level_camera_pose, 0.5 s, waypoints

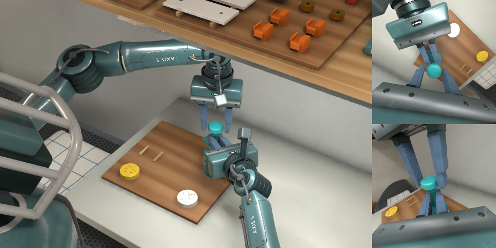R 56 894 1042, -33 17 93, 94 -1 34, 11. L 56 851 1041, 0 100 0, -98 -1 18, 43. Base. Camera 1007, -1 63 78, 100 1 0
R514723510467517593594499534011 L514713510500600500402499518043 B500500500

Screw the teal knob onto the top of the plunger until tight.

R514723510467517593594499534000 L514713510500600500447500415043
